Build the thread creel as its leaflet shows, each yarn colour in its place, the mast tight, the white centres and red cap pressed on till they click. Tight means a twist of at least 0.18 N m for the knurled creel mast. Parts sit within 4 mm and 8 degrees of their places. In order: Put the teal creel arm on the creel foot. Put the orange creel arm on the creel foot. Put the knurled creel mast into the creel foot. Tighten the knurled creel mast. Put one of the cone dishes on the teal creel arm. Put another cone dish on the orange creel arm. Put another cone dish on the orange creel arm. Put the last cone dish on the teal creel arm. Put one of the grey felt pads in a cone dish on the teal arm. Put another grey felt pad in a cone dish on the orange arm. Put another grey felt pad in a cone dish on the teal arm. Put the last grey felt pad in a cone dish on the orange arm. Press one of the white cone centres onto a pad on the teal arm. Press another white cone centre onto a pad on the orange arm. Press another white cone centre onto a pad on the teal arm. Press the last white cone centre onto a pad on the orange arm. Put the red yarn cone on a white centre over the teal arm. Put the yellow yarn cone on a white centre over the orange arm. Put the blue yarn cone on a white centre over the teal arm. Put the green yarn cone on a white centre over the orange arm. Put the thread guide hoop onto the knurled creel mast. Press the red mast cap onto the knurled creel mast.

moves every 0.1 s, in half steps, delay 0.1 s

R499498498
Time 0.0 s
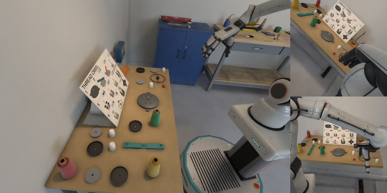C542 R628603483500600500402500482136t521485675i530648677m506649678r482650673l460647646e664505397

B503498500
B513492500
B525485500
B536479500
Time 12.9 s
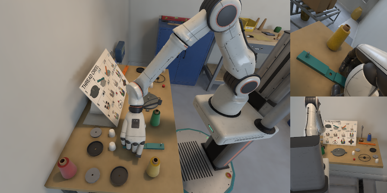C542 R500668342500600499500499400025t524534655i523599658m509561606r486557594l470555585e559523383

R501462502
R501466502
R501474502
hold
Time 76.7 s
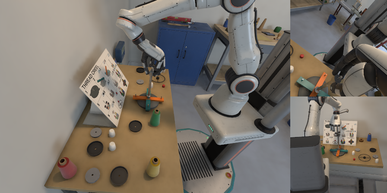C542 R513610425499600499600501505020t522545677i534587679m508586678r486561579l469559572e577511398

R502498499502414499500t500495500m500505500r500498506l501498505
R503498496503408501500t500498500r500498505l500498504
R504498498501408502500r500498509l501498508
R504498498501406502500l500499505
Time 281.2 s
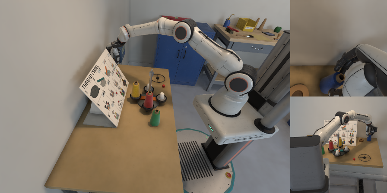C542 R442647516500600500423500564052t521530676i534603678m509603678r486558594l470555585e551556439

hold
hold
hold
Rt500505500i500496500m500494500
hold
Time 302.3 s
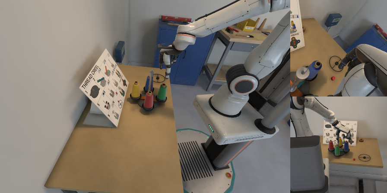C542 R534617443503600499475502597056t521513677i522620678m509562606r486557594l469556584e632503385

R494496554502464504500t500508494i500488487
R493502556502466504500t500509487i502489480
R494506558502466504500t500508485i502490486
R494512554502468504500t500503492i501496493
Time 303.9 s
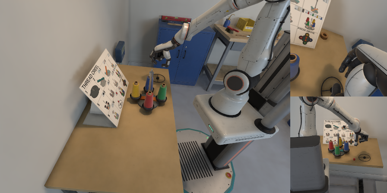C542 R531629479501600500417501556020t524537655i524596657m509562605r486557594l469556584e610502399

R505540538501472502500
R508546540501466502500
R510550540501464502500
R510554535500468500500
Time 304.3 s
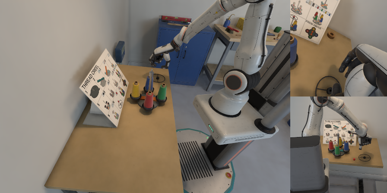C542 R532639489500600500406500533020t524537655i524596657m509562605r486557594l469556584e604505412

R510556531500470500500
R508558527501474502500
R508560521501478502500
R506556513500486500500
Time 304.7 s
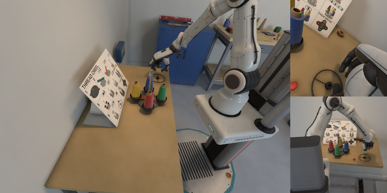C542 R534652495500600500401500512020t524537655i524596657m509562605r486557594l469556584e599513429

R503546505500492500500
R503530501
R502512499
hold
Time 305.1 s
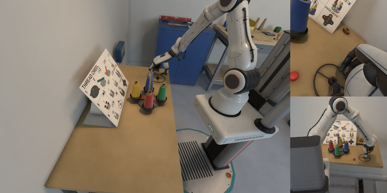C542 R535661497500600499400500506020t524537655i524596657m509562605r486557594l469556584e596518438

hold
hold
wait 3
R500516496
R500534496
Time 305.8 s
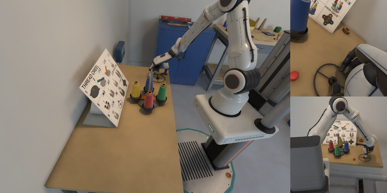C542 R535661497500600500400500507020t524537655i524596657m509562605r486557594l469556584e596518438

R501540497
R501532497
R501518497
hold
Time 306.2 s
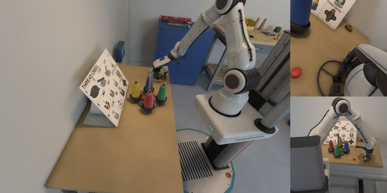C542 R535669496500600499400500507020t524537655i524596657m509562605r486557594l469556584e594522442

hold
Rt500502500i500498500
Rt501504500i501495500
hold
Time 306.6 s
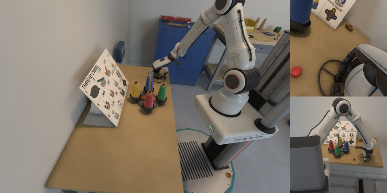C542 R534669496500600500400500507018t524538655i524594656m509562605r486557594l469556584e594522442

Rt500503500i500496501
Rt500502500i500496501
Rt500502500i500496501
Rt500503500i500495500
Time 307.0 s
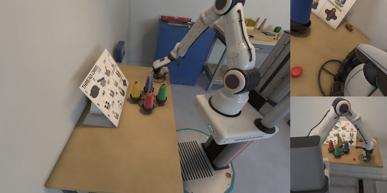C542 R534669496500600500400500507012t524542655i525589657m509562605r486557594l469556584e594522442

Rt500499500i500499500
Rt501504498i501496498m500500498r500500498l501500499
Rt501509496i502491496m500499495r500500496l501500496
R502498499t501513495i502488494r500500496
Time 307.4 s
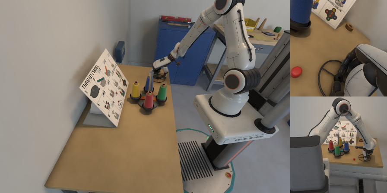C542 R535669496500600500400500507010t525543654i525587656m509562604r486557593l470556584e594522442

R499484498m500500495r500500496l501501496
R498470496t501509497i501491497m500500495r500500496l501501497
R496456486t501505499i501495499r500500496l501501497
R491446476m500500496r500501496l500501497
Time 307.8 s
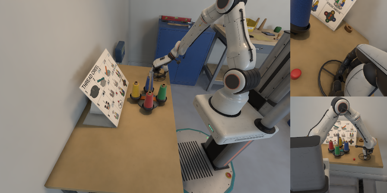C542 R534665496500600500400500507008t524544654i525586656m509562597r486557587l470557578e594521440

R483430459t500506498i501494497m500500496r499501496l500501497
R476418445500500500500t500507497i501492496m500500496r499501496l500501497
R475412437t501509497i502491496m500501496r499501496l500501497
R473410433t501510496i502490495
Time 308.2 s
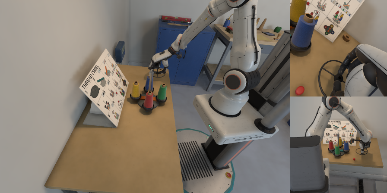C542 R530649486500600501400500507008t524544654i525586656m509562592r486558582l470559574e597512427

R472406431t501511496i502488495m500502498r500502498l500501498
R474406431497498499500t502513495i502487494r500502499
R474406431m500501499r500502499
R476406430
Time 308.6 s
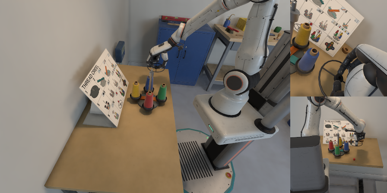C542 R524629472500600501400500507009t525545654i525585656m509564590r486560580l469560572e605504408

R476408430497498499500r499501499
R477410424
R479418419496498500500
R480428410
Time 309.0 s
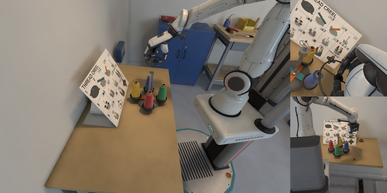C542 R519609456500600501400500506009t525545654i525585656m509564589r485561579l469560572e615501392

R481448403497498499500
R481466398
R485488408
R489506426
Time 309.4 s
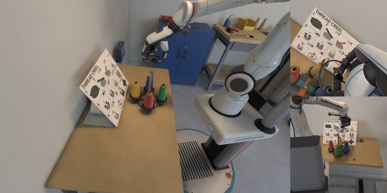C542 R515599435500600501400500505009t525545654i525585656m509564589r485561579l469560572e627502382

R493520452
R495522476
R500516491
Rt500508497i501491496r500501500
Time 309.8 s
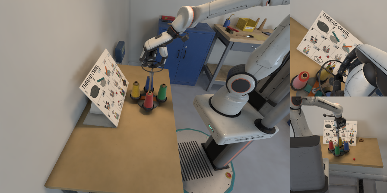C542 R514603426501600500400501505009t525545654i525585656m509564589r485561579l469560572e631503382

R500500500t500505499i501495498m500500499
hold
hold
Ri501494497
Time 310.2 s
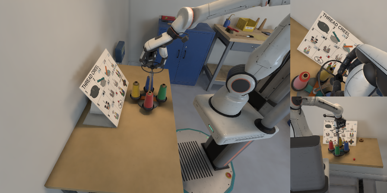C542 R514604426500600500400500505010t525544655i525586657m509564588r486561579l469560572e631503382

hold
R501500502
hold
hold
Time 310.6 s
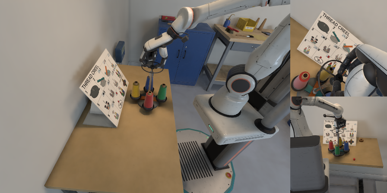C542 R514604426500600500400500505010t525544655i525586656m509564588r486561579l469560572e631503382

hold
R500502500
R497506499499498498500
R497508499
R498508501
R500510500
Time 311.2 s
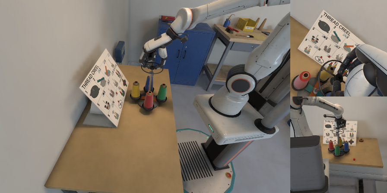C542 R513605426501600499400501504010t525544655i525586656m509564588r486561579l469560572e630502382

R502510499
R502510499
R500508500
R500510500
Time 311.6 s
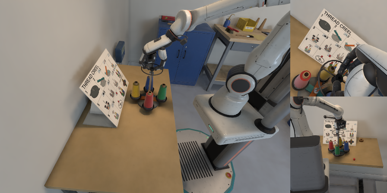C542 R513607426501600499400501504010t525544655i525586656m509564588r486561579l469560572e629502383

R500510500
R500508500
R500508500
R502506499
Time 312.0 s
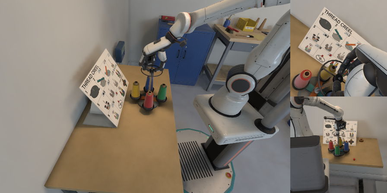C542 R513609426501600499400501504010t525544655i525586656m509564588r486561579l469560572e628502384

hold
hold
R500500500t501505498i501496498
R500502500t500502499i500499499
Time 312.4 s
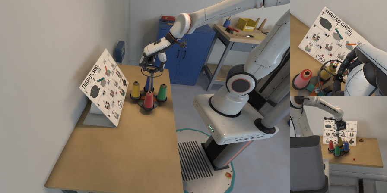C542 R513610426501600499400501504010t525544655i525586656m509564588r486561579l469560572e628502384

Rt500499500i500501500
R500502500t500498500i500501500
Rt500498500i500501500
R500498500t500498500i500502500
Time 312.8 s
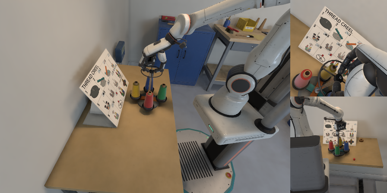C542 R513611426501600499400501504012t524542655i525587657m509564588r486561579l469560572e627502384

R502494499t500495500i499507500m500499503r500499502l500499502
R502492499t500495500i499508500m500499508
R501482502t500497500m499500510r500497508l501497507
R500472504m499500509r500498505l502496506
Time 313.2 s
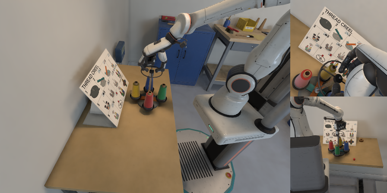C542 R513610426501600499400501504020t524537655i524595657m509563594r486560581l468559574e628502383

R505466515m500499508r500496506l501498507
R513468532m500499506r500498505l501499505
R524476560l500501504
R531486580500498500500m500500502r500500503l501500503
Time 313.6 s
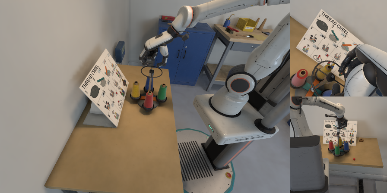C542 R515603429501600499400501504021t524537655i524596657m509562603r486556589l469555582e629502382

R535502579r500501502
R534516568r500501502
R528524549502500499500r500501502
R519522531
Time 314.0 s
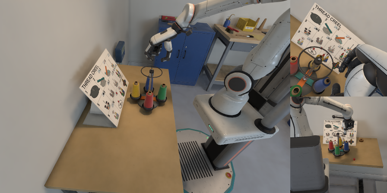C542 R523604447500600499400500503021t524537655i524596657m509562605r486557593l470555585e624502383

R509512514
R504504503
R502500499500498500500
hold
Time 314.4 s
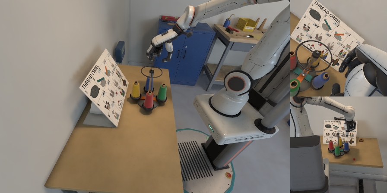C542 R524606450500600499400500503021t524537655i524596657m509562605r486557594l470555585e622501384

hold
hold
Rt500497505i499506507m500500506
Rt500483517i501522519m498504529
Rt499465521i504539520m498534559
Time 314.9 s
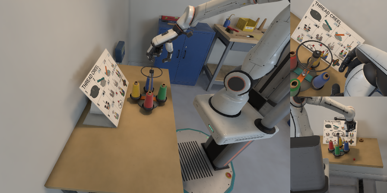C542 R524606450500600499400500502025t524534658i523601662m509561610r486557594l470555585e622501384

Rt498456513i506540510m500567560
Rt499468503i507522502m502578537
Rt498485499i506511499m502545513
Rt499495499i504504499m501524501
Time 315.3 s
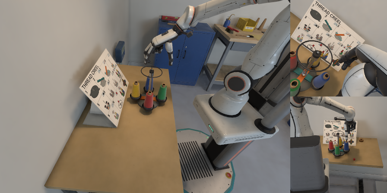C542 R524606450500600499400500502131t523488676i531645678m508636678r486557594l470555585e622501384

Rt499497499
hold
hold
hold
hold
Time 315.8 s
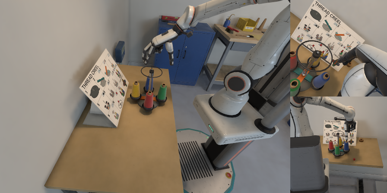C542 R524606450500600499400500502136t521484675i533644679m509649678r486557594l470555585e622501384

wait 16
R505502506t500509502i501501500m500497500
R510508515t500515502i501495499m500492500
R516526524t500517501i500492499m500488500
R521546530t500512500i500491499m500488500
R528570540t500511500i500490500m500488500
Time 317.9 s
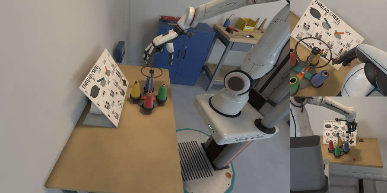C542 R526609453499600499400500502119t522499677i534637678m509641678r486557594l470555585e620501386

R533586546t500513500i500488500m500488500
R537596546502500499500t500514500i500488500m500488500
R538598544503498501500t500511500i500489500m500488500
R542600538503494501500t500509500i500488500m500488500
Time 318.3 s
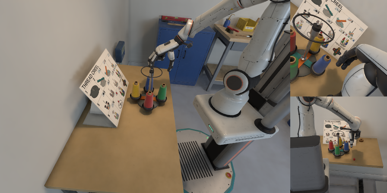C542 R532624461500600499400500502092t522512677i534625678m509627678r486557594l470555585e612502398

R544596532502492499500t500508500i500488500m500488500
R538582524502494499500t500508500i500488500m500488500
R528570518502496499500t500508500i500488500m500488500
R518552509t500509500i500488500m500488500
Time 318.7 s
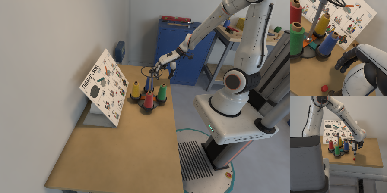C542 R541645469500600499400499497065t522524677i534610678m509611678r486557594l470555585e605506415

R508536503504498498500t500509500i500488500m500488500
R502518499t500510500i500495500m500495500
Rt500503500i500495500m500495500
R502498499501500502500t500504500i500498500m500496500
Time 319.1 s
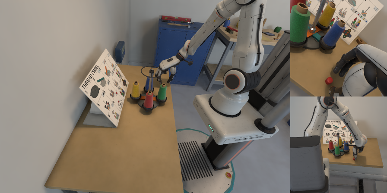C542 R544656472500600500400500495036t522537677i534594678m509595678r486557594l470555585e602509422

Rt500502499i500498499m500498499
Rt500509498i499495499m500496499r500501497l500500497
R498502496t500501500i500499500m500499500r500500499l500500499
R499514489t500504500i500498500m500497500r500500499l500500499
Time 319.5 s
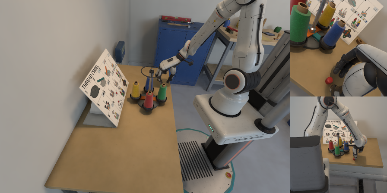C542 R545656472499600500400499495028t522542676i533590677m509592677r486557593l470555584e603509422

R501526484t500497501i501503501m500501501r500500502l500500502
R500530487
R501528493i500502500r500500501
R500516496m500501500
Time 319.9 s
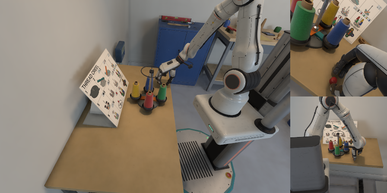C542 R544661469499600500400499495027t522542676i534591678m509591678r486557594l469555585e601510425

R501504497
hold
hold
Rt500503500i500498500m500497500
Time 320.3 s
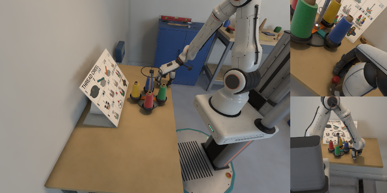C542 R545663469500600500400500495029t522541677i534592678m509592678r486557594l469555585e600511427

Rt500505500i500496500m500495500
Rt500505500i500496500m500495500
Rt500504500i500496500m500495500
Rt500504500i500496500m500495500
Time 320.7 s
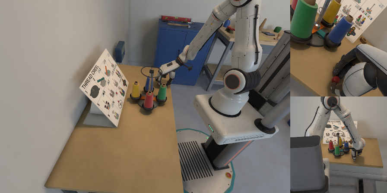C542 R545663469499600500400499495020t522546677i534588678m509587678r486557594l469555585e600511426

Rt499504500i500496500m500495500
Rt499500500i500495500m500499500
Ri500495500m500500499
Rt500503499i500500499m500498499
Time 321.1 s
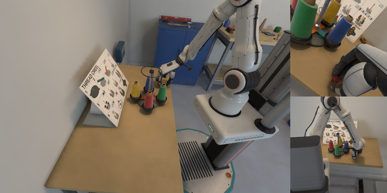C542 R545663469499600500400499495015t522547677i534584678m509584679r486557594l469555585e600511426

Rt501515496i499497498m500493497r500500498l501500498
Rt503523493i498493497m499489496r500500496l501501496
Rt502522493i498491497m499489495r500500496
R499496498i498490497m499488495r500500496l501501496
